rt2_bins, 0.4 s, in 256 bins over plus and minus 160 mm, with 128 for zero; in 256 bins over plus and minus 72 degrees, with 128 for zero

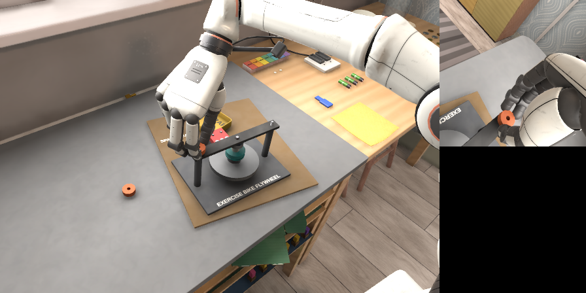R 562 247 147, 0 0 -100, -46 89 0, 20, tips 21 42 176, 34 85 178, 8 82 177, -15 61 79, -32 59 72. Base. Camera 125 488 641, 59 -40 -70, -50 -86 7

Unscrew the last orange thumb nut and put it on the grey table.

0 128 128 132 128 128 128 245 128 126 129 128 128 129 128 129 129 128 128 128 128 128 128 128 128 128
